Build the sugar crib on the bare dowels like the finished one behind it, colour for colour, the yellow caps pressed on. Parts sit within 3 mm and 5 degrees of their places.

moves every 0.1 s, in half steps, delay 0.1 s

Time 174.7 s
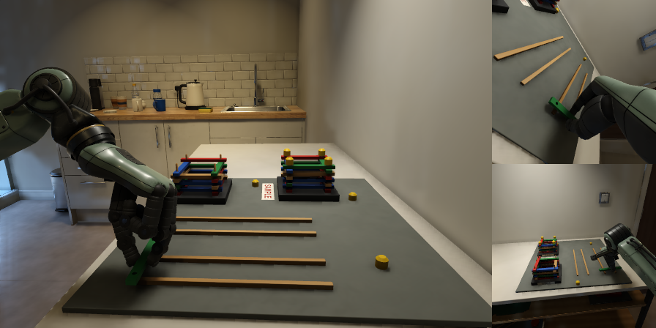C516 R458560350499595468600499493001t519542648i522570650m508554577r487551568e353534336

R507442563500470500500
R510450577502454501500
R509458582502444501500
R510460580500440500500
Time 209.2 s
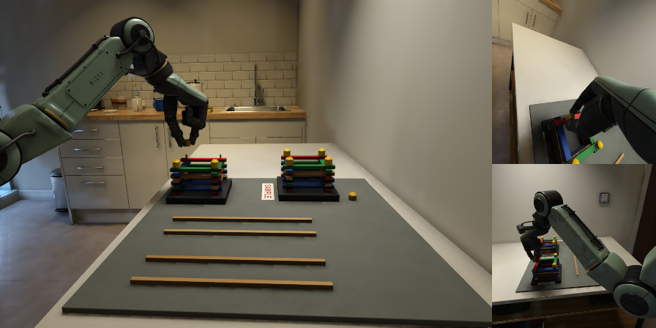C516 R459536443500600499575501566002t520542648i522573650m508553576r486551568e391527368

hold
R495510504
R491520506
R493520503
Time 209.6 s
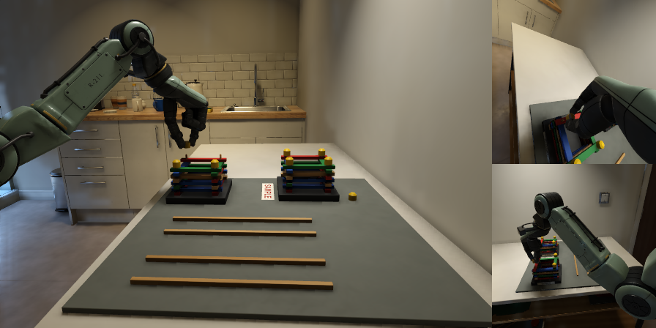C516 R459537443500600500576500565002t520542648i522573650m508553576r486551568e390527368

R497516501t503517494m500501499r500501499
R500514500
R500514500
hold
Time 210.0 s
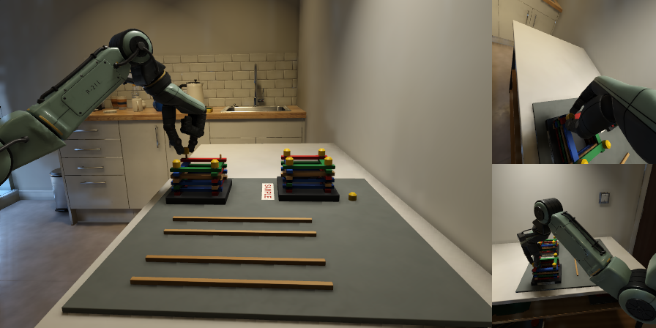C516 R458541444500600500576500565002t520542648i522573650m508554576r486552567e388528366

hold
hold
R500500500
R500504500
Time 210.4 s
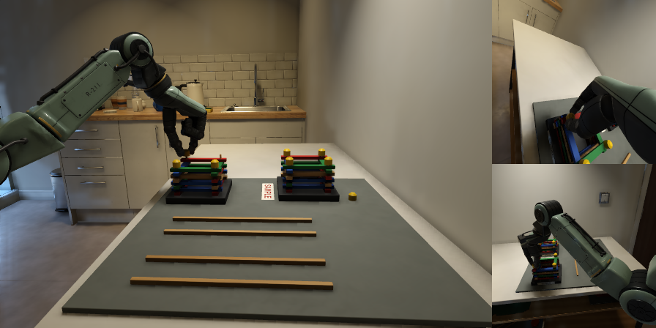C516 R458542444500600500576500565002t520542648i522573650m508554575r486552567e388528366

R500508500
R498510499
R498512499
R498514499
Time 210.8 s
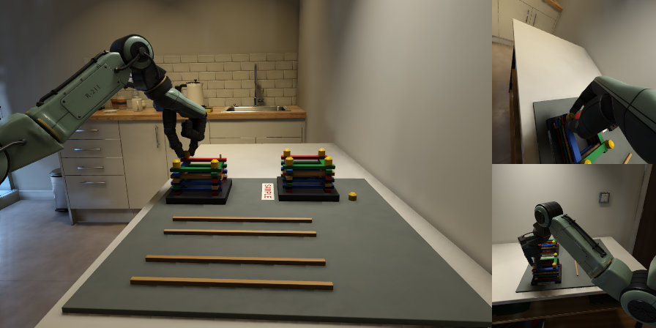C516 R458543444500600500576500565002t520542648i522573650m508554575r486552567e387528366

R500518500
R500522500
R498520499
hold
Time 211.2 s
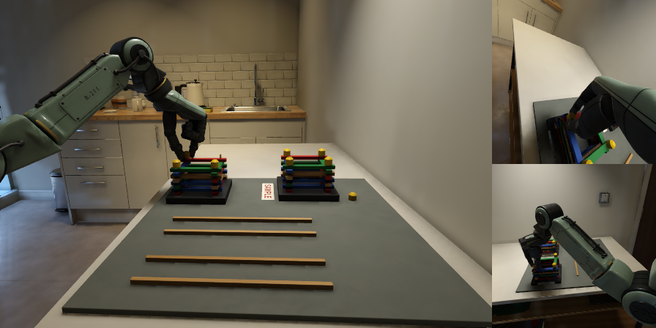C516 R458544444501600501576499565002t520542648i522572650m508554575r486552567e387529365

R500502500499500502500
hold
hold
hold
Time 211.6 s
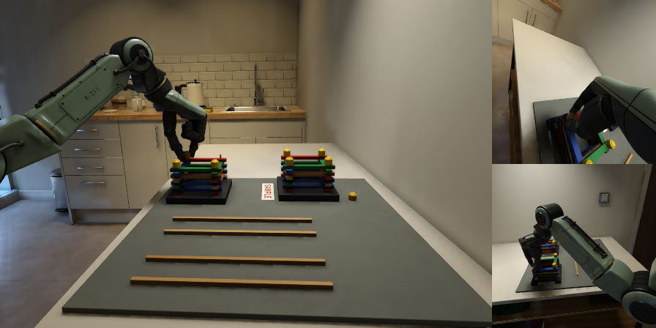C516 R458544444500600501576499565002t520542648i522572650m508554575r486552567e387529365

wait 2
Rt502510497i501491497
R498502499t500501500i500499500
Rt500499500i500501500
hold
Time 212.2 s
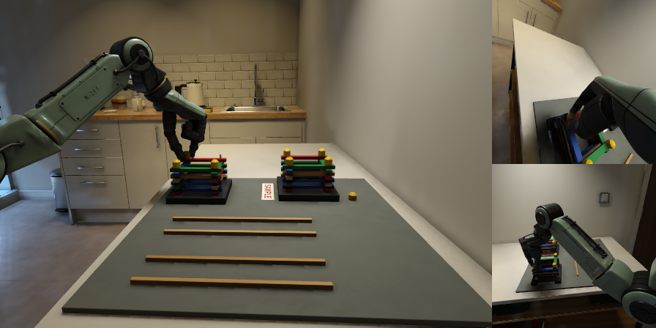C516 R458544444500600501576499565003t520541648i521573650m508554575r486552567e387529365

Rt500499500i500500499
Rt500499500
Rt500497500i500503500
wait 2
Rt500498500m500499506r500498505
R500494500i499500500m500499507r500498506
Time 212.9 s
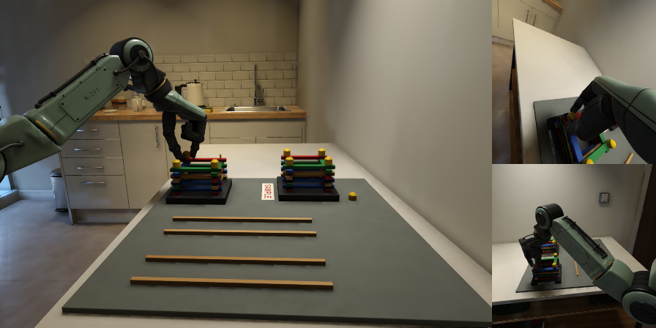C516 R458545444500600500576500565009t520537648i521577650m508554575r486552567e387529365

R503480499t500498500m500500507r500499506
R517466497m500500505r500499507
R544456489m499501504r500499506
R569454482499502502500m499500503r500499505
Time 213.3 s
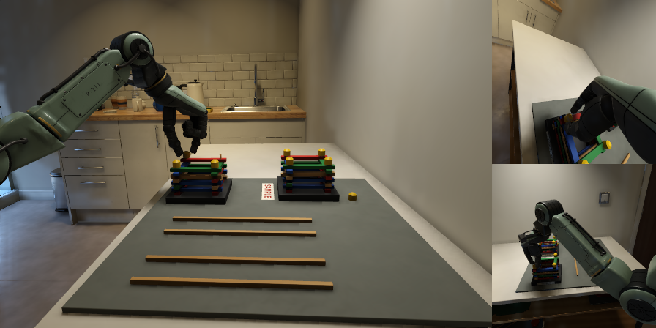C516 R459541443500600500576500565011t520535648i521578650m508553584r487550575e389528367

R586464477m500500503
R595472475500504500500
R597474475m500500502
R597474475499506497500m500500502
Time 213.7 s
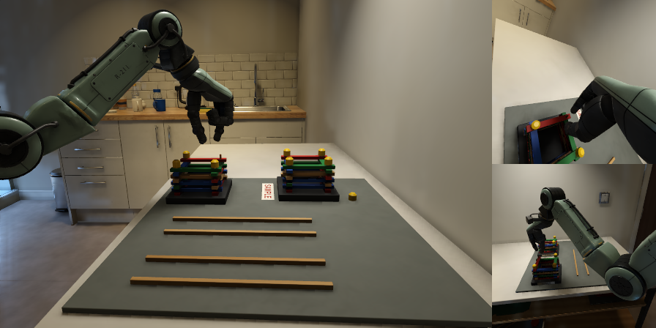C516 R477532439499600500577501564011t520535648i521578650m508553587r487549580e402522371

R596474474499506497500
R596474474500506500500
R597474475500506500500
R596474477501506498500
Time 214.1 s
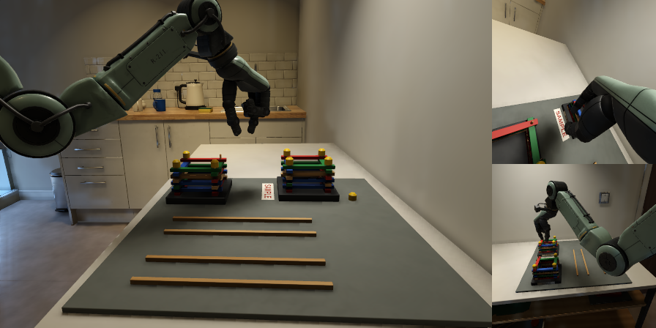C516 R496527434499600500579501561011t520535648i521578650m508553589r487549580e416514372

R595474475499506497500
R596474474499506497500
R595474475501506498500
R596474477501506498500
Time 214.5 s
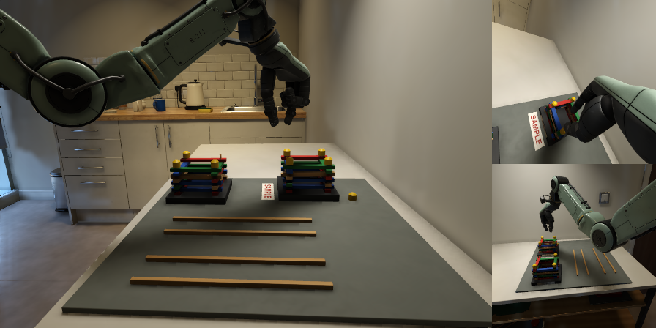C516 R518522428499600499581501558011t520535648i521578650m508553589r487549580e430502373

R597474475
R592476476501504496500
R582478479
R573480482501502498500
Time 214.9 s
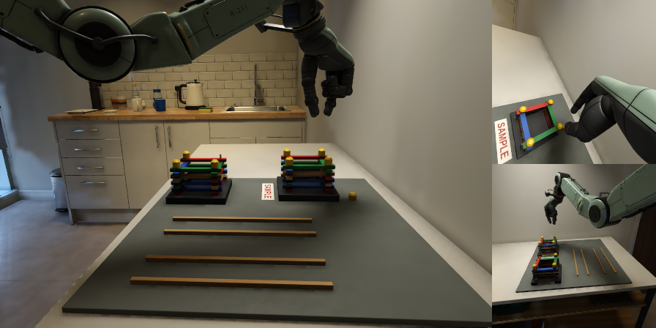C516 R542515421499600500584501555011t520535648i521578650m508553589r487549580e444486371

R563482485
R554486489
R536492493
R521494498
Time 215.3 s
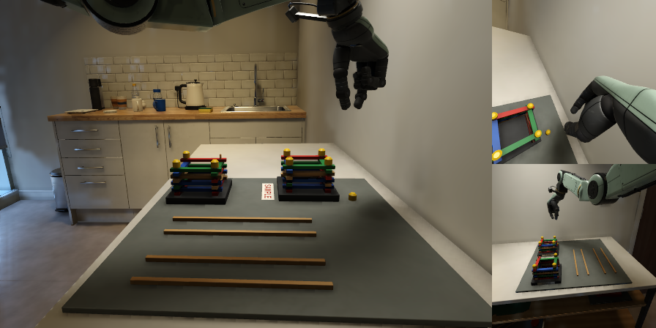C516 R555512418499600500584501554011t520535648i521578650m508553589r487549580e454468370

hold
hold
hold
R500500500
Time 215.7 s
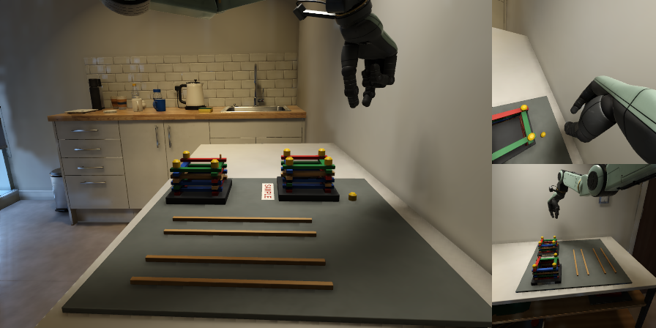C516 R559511417499600500584500554011t520535648i521578650m508553589r487549580e456463370

hold
R500506500e499510502
R500518500e499520502
R500530500e499530502
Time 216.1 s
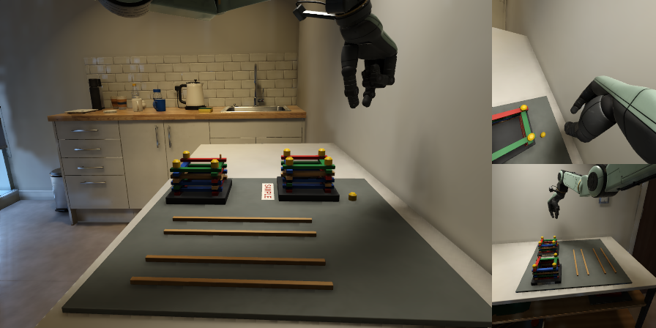C516 R559511417500600500584500554011t520535648i521578650m508553589r487549580e456464370

R500538500e500538500
R500548500e497546501
R500556500e497548501
R500550500e499546502
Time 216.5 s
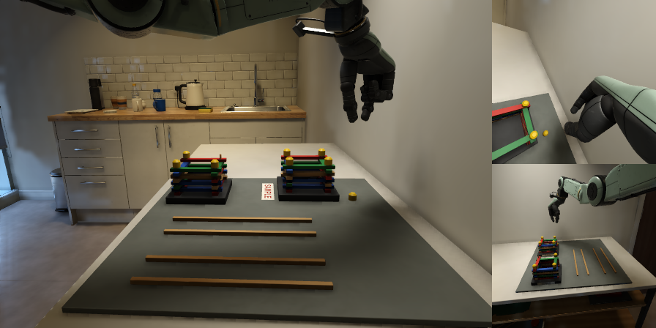C516 R559520417500600500584500554011t520535648i521578650m508553589r487549580e455472370

R500544500e500544500
R500542500e500544500
R500544500e500544500
R500544500e500544500
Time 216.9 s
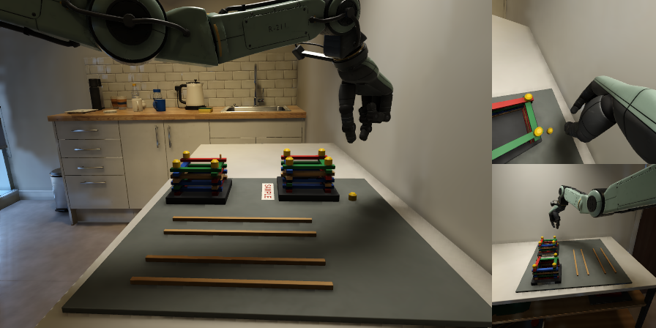C516 R559531417500600500584500554011t520535648i521578650m508553589r487549580e455482370

R500544500e500546500
R500542500e500546500
R500542500e500544500
R500544500e500544500
